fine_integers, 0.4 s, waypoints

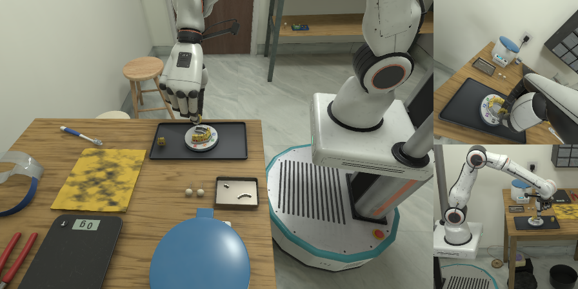R 546 186 81, 0 1 -100, 0 100 1, 0, tips 21 51 177, 23 82 178, 9 63 96, -14 58 85, -31 57 77. Base. Camera 355 658 528, 18 -63 -76, -97 -22 -5
54586,18602,8089,54,31391,187,26,2134,5103,17701,2279,8243,17847,904,6275,9590,-1436,5820,8485,-3074,5719,7680,0,0,0

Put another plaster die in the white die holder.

54516,18694,7669,53,31519,172,0,2197,5638,17572,2344,7747,17709,898,6261,9557,-1463,5852,8443,-3017,5711,7680,-16,-13,1
